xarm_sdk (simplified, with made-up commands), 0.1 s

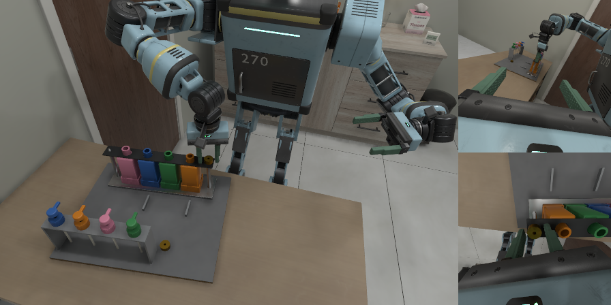R 460 -91 949, 0 0 -100, 38 -93 0, 38. L 331 323 1052, 38 -92 -7, -92 -39 8, 110. Base. Camera 1041 139 1560, -70 -20 -69, -30 95 3
right.set_servo_cartesian([460.4, -91.4, 949.0, 179.9, 0.1, 22.2])
right.set_gripper_position(295)
left.set_servo_cartesian([330.8, 323.4, 1051.6, 132.7, -83.8, -20.1])
left.set_gripper_position(850)
base.move(0.0, 0.0, 0.0)

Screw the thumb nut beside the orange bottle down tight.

right.set_servo_cartesian([460.4, -91.4, 949.0, 179.9, 0.1, 49.2])
left.set_servo_cartesian([330.8, 323.6, 1051.6, 132.7, -83.8, -20.1])
base.move(-0.1, -0.2, 0.0)
